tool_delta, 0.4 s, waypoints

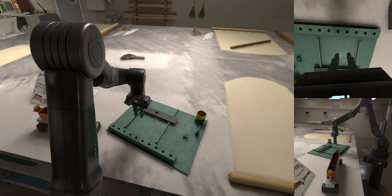R -44 538 559, -1 100 0, -92 -1 38, 24. Base. Camera 677, 0 61 79, 100 0 0

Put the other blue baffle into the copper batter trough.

R451355521500499508500 B500500500
